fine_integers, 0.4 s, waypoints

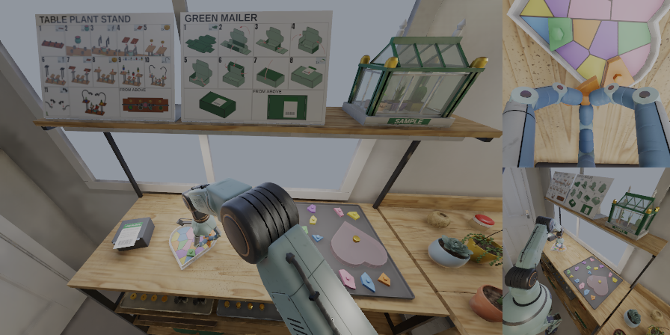R 447 423 60, 0 0 -100, 89 -46 0, 9, tips 0 -14 132, 11 6 131, -9 5 132. Base. Camera 56 214 722, 81 5 -58, 6 -100 0
44739,42315,6004,26778,16342,25,879,0,-1387,13169,1080,619,13138,-945,535,13186,0,0,0

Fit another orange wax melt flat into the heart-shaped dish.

44773,42380,5972,26768,16340,13,0,0,-895,12799,337,172,12613,-265,61,12680,-112,5691,2
